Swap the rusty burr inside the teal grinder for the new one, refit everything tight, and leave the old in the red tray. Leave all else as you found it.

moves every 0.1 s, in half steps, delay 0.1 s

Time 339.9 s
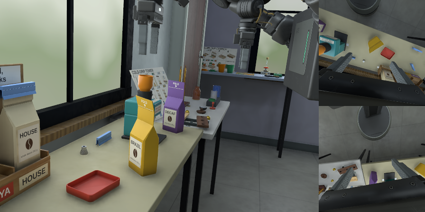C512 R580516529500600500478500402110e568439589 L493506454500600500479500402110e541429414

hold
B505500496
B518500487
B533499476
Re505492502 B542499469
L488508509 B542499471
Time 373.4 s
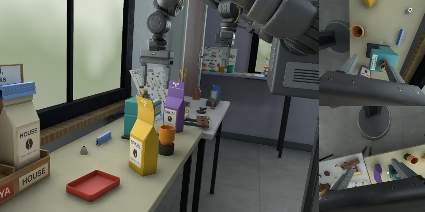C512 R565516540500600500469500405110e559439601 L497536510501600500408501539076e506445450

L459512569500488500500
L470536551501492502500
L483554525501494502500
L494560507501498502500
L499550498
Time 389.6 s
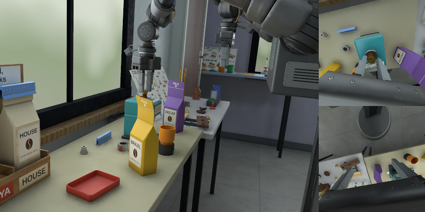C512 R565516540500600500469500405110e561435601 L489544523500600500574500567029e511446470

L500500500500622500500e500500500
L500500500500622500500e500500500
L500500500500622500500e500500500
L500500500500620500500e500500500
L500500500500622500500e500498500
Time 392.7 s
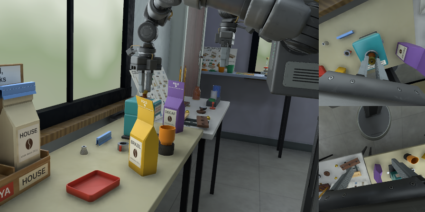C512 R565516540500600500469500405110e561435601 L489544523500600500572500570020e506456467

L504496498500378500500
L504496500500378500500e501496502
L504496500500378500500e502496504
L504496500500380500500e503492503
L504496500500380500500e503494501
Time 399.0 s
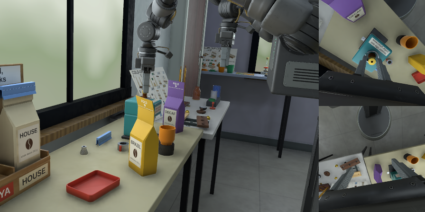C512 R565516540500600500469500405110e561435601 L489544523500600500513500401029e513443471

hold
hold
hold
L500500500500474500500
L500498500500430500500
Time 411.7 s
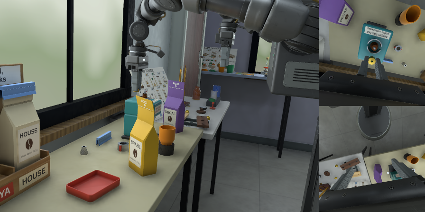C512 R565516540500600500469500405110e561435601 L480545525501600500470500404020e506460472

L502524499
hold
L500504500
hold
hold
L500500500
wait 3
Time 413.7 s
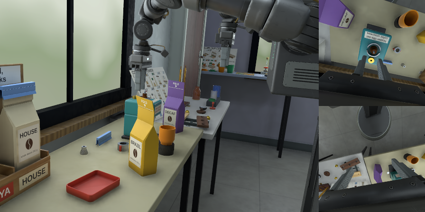C512 R565516540500600500469500405110e561435602 L485542524500600500470500405032e506458469

L523528494
L508528498
L500518500
hold
hold
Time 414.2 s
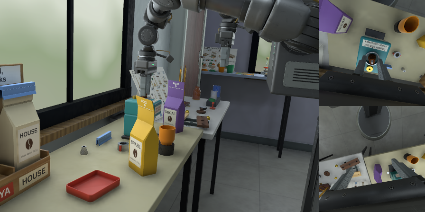C512 R565516540500600500469500405110e561435601 L489547523500600500470500405032e505458466

hold
L500500500500500500468
hold
hold
hold
hold
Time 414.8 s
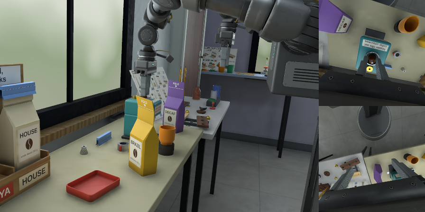C512 R565516540500600500469500405110e561435601 L489547523500600500470500404017e505459466

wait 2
L503492501
L503484501
L503474501
L503462501
L503450501
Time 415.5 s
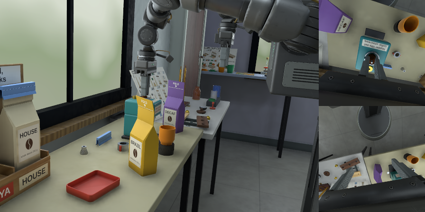C512 R564516540500600500469500405110e561435601 L489547523501600500470500405015e505458466

L503448501
L503434501
L503438501
L503446501
L504468498
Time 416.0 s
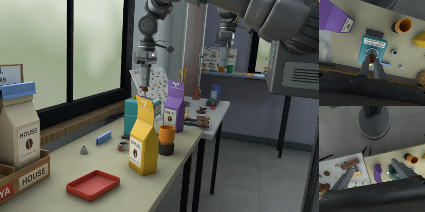C512 R564516540500600500469500405110e561435601 L489536523500600500470500405015e507452466

L501506497
hold
hold
hold
hold
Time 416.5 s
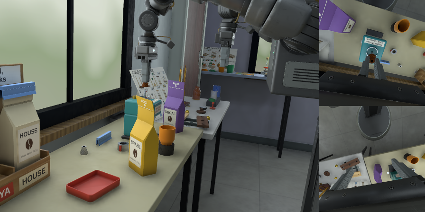C512 R565516540500600500469500405110e561435601 L489534523500600500470500404015e507451466

hold
L495488494
L485474482e506474489
L467466458e508458470
L453466431e504458450
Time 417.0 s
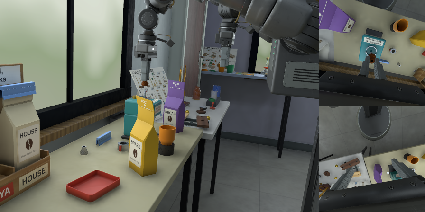C512 R565516540500600500469500405110e561435601 L488532522500600500470500404015e507449464

L444474411
L439484400500498500500
L441494395
L445496395
L454496394e496494425
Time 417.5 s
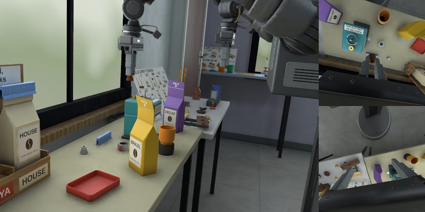C512 R565516540500600500469500405110e561435601 L475527501500600500471501404015e506444448

L460498393e499494426
L465498390498498501500e504494421
L470500386e505496421
L476504386
L481508386
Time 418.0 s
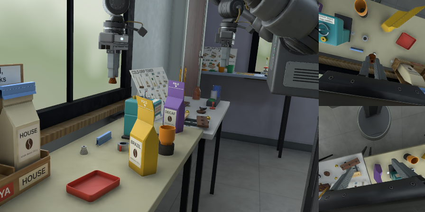C512 R565516540500600500469500405110e561435602 L465526474500600500472500404015e506443429

L488516387500498500500
L495526388
L500538390
L505548395
L508562402
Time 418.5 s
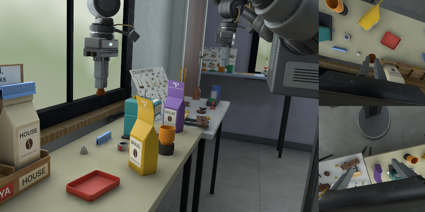C512 R565516540500600500469500405110e561435602 L462532446500600500473500404015e509447408

L510574412
L511586427500498500500
L510596440e503568453
L508604455e500580461
L507606466e497586470
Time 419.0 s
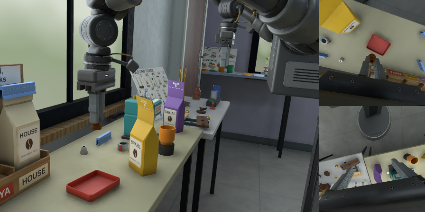C512 R565516540500600500469500405110e561435601 L464551425500600500473500404015e511459392

L503604479
L502594490500498500500
L501566497
L503536501
hold
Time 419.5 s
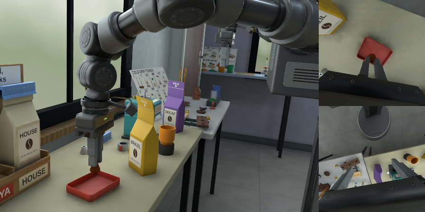C512 R565516540500600500469500405110e561435601 L465575420501600500474500403015e509476389

L502502499
hold
hold
hold
L501510502
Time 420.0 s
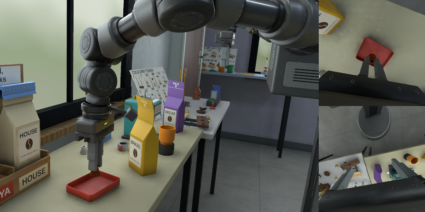C512 R565516540500600500469500405110e561435601 L465576420500600500474500403015e509477389

L501520502
L500530500
L500534500
L500530500
L498518501
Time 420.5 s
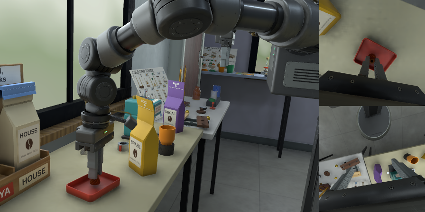C512 R565516540500600500469500405110e561435601 L465583420501600500474500403015e508480390

L500508500
hold
hold
hold
L500500500
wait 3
L500500500500500500515
hold
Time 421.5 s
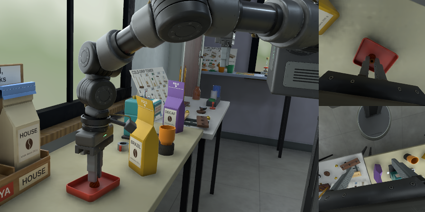C512 R565516540500600500469500405110e561435601 L465584420500600500474500403015e508482391

hold
hold
L500492500
L500470500
L501442502
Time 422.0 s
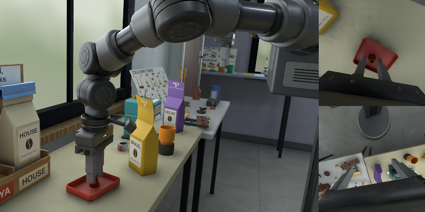C512 R565516540500600500469500405110e561435601 L465584420501600500474500403030e508482391

L503416507501496502500
L502400514498492501500
L502394528500490500500e504442505
L500396544499490498500e499438518
L500402562500492500500e493444532
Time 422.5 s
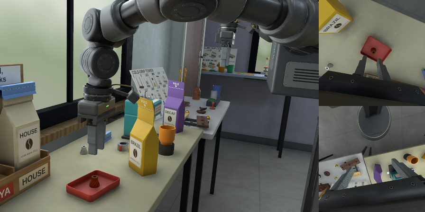C512 R565516540500600500469500405110e561435601 L465563423500600500478500402030e510471388

L497414576499492498500e487440552
L490428588499490498500e480444571
L481446599500490500500e473460585
L471468605500490500500e470476597
L462492605500490500500e468494607
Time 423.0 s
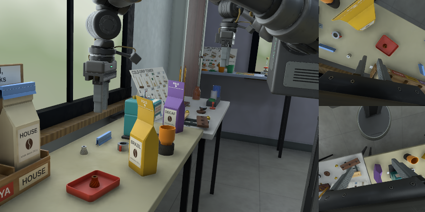C512 R565516540500600500469500405110e561435601 L463543442500600500486500401030e507458402

L452516601500490500500e466516614
L448540592500492500500
L446562580500492500500
L450580564501492502508
L456598549501490502500
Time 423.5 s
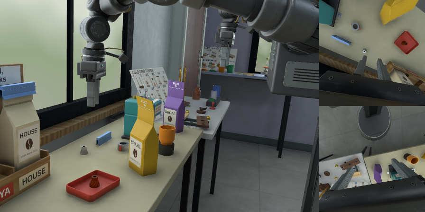C512 R565516540500600500469500405110e561435601 L453547464500600500494500400030e499462430

L467604533501490502500
L480604518501492502500
L488592508501494502500
L496564500
L499534498
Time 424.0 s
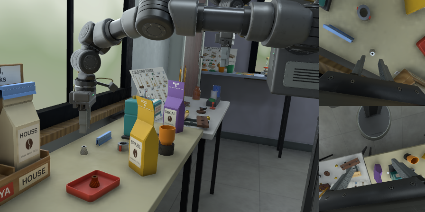C512 R565516540500600500469500405110e561435601 L445572474500600500502500400038e497482446

L499512498
L499504498
hold
hold
L501514497
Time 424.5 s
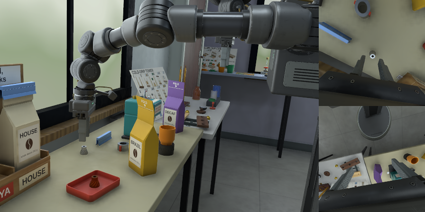C512 R565516540500600500469500405110e561435601 L445577474500600500502500400038e497486447

L501530497
L502542499
L500538500
L500524500
hold
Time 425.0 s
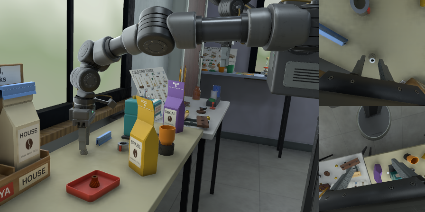C512 R565516540500600500469500405110e561435601 L445585473500600500502500400038e498491449

hold
L502500499500500500462
L500500500
hold
hold
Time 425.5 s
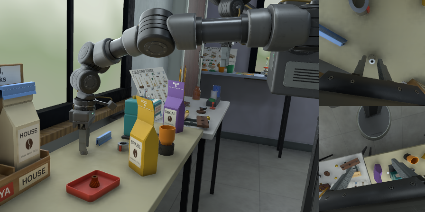C512 R565516540500600500469500405110e561435601 L445585473500600500502500400025e498492449

hold
hold
L500496500
L500474500
L503448501
L508422507500504500500
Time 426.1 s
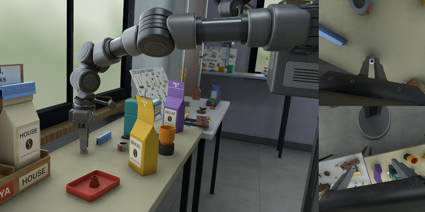C512 R565516540500600500469500405110e561435601 L445584473500600500502500400015e498491449

L517408519500508500500
L530402532500510500500
L544406548499512498500
L553414557499512498500
L557420566499514498500e510434513
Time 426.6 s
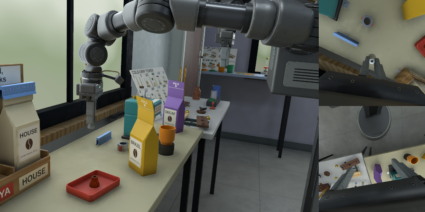C512 R565516540500600500469500405110e561435601 L450562479499600500496500400015e497475443

L560430569500514500500e513432523
L566436571500512500500e514438526
L567440575500512500500e516448530
L567444575501512497500e520448539
L569450578501514497500e522450549
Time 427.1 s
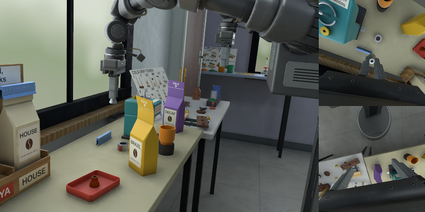C512 R565516540500600500469500405110e561435601 L465545496499600500485500401015e500460448

L572454579500512500500
L575462582500512500500
L572472581500512500500
L562492568499512498500
L546510552500508500500
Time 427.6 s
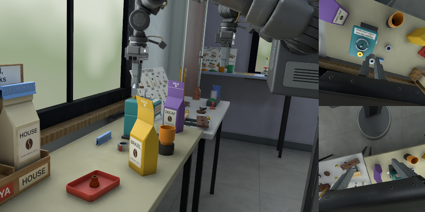C512 R565516540500600500469500405110e561435601 L483534516500600500474500403015e505451461

L524520529502504499500
L509518509
L501512497
hold
L500500500
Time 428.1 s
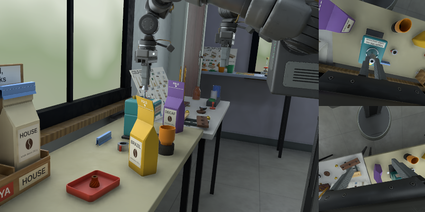C512 R565516540500600500469500405110e561435601 L489538523500600500471500404015e506453466

hold
hold
L500508500
L500518500
L500524500e498510505
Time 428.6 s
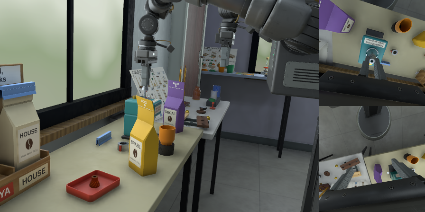C512 R565516540500600500469500405110e561435601 L489538523500600500471500404015e506454466

L498526501e498510505
L500526500
L500528500
L500526500
L500522500
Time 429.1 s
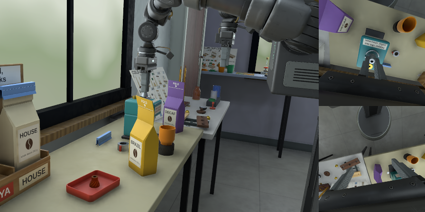C512 R565516540500600500469500405110e561435601 L489545523500600500471500404015e505457466

L500514500
hold
hold
hold
Re504492500 L498500501
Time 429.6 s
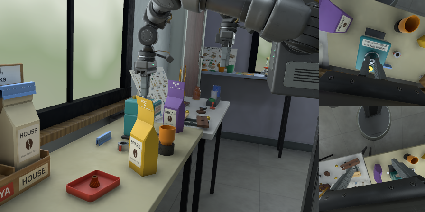C512 R565516540500600500469500405110e561435601 L489547523500600500471500404015e505459466

hold
hold
hold
L500500500
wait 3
L500500500500500500519
hold
hold
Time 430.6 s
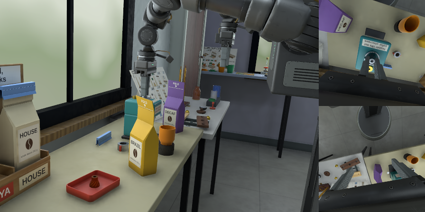C512 R565516540500600500469500405110e562434601 L489547523500600500471500404015e505459466

hold
hold
L500488500
L500468500
L487454506
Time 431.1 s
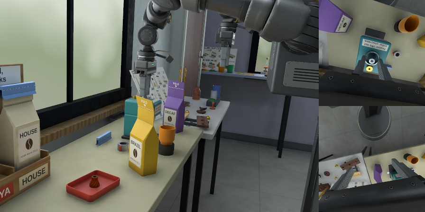C512 R565516540500600500469500405110e562434601 L489547523500600500471500404034e505459466

L464454512
L453472513
L461502511
L475516507
hold
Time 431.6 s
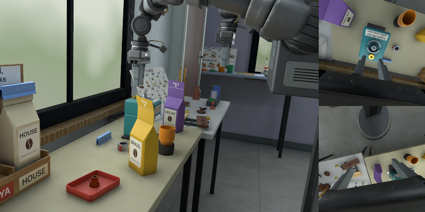C512 R565516540500600500469500405110e562434601 L482539525500600500471500404034e507456471

hold
hold
hold
L500502500
L500510500
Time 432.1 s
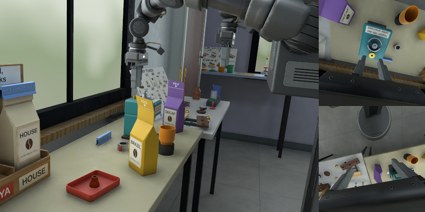C512 R565516540500600500469500405110e562434601 L480541526500600500471500404034e507457472

L500520500
L500534500
L500544500
L500542500
L500528500
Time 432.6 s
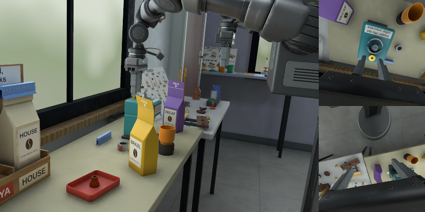C512 R565516540500600500469500405110e562434601 L480547526500600500471500404034e506461472

L502514499
L502504499
hold
L500498500500500500466
hold
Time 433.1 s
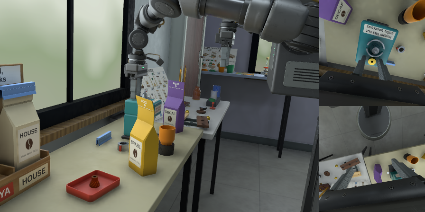C512 R565516540500600500469500405110e562434601 L480551526500600500471500404034e506464472

hold
L500500500
L500498500
L500490500
L500478500e506478504
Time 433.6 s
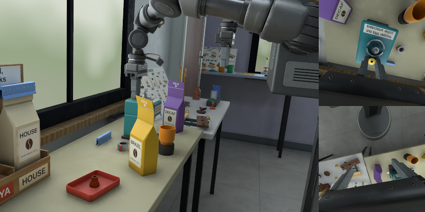C512 R565516540500600500469500405110e562434601 L480551526500600500471500404020e506464472

L500462500
L504448500
L520448495
L534458489
L544480485
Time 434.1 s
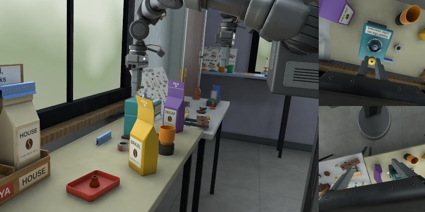C512 R565516540500600500469500405110e562434601 L482541525500600500471500404020e507457471

L542502485499498498500
L527516492
L510522498
L501518502
L500516500
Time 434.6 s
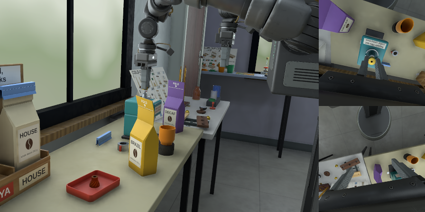C512 R565516540500600500469500405110e562434601 L489541523500600500471500404020e506456466

L500512500
L502514499
hold
hold
hold
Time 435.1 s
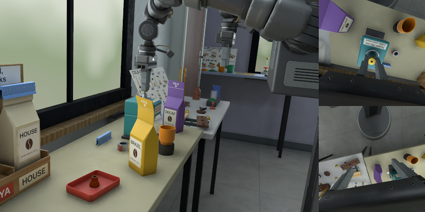C512 R565516540500600500469500405110e561434601 L489543523500600500472500404020e505457466

L499506498
L499498498
hold
hold
hold
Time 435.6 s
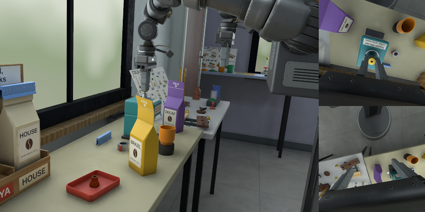C512 R565516540500600500469500405110e562434601 L489543523501600500471500404020e505457466

hold
L500498500
hold
hold
L502498499
hold
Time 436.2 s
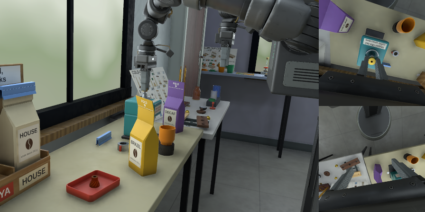C512 R565516540500600500469500405110e562434601 L489542523500600500471500404020e505457466

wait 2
L500504500
L500508500
L500510500
L500510500
hold
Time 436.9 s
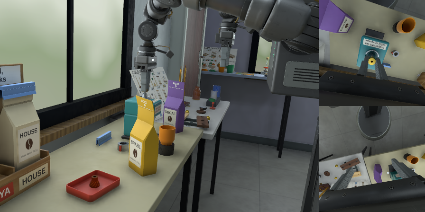C512 R565516540500600500469500405110e562434601 L489543523501600500471500404020e505457466

hold
hold
L500504500501546502500e505484502
L500504500501594502500
L500504500500622500500
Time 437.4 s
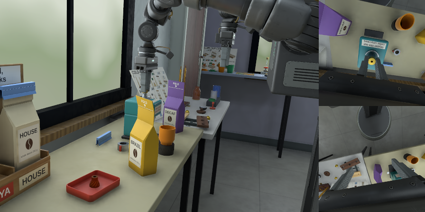C512 R565516540500600500469500405110e562434601 L489544523500600500454500411020e505457466

L500504500500624500500
L501504502500624500500e514472511
L501504502498624501500
L501504502500622500500
L501504502500622500500
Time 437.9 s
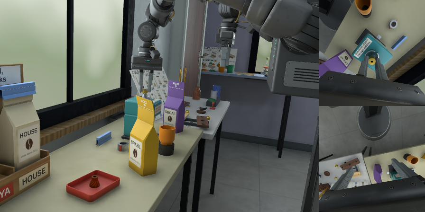C512 R565516540500600500469500405110e561434601 L489544523500600500400500495020e508450468

L501504502500624500500
L501504502500624500500e509488509
L501502502500622500500e503498507
L501502502500618500500e497506499
L503502501500592500500
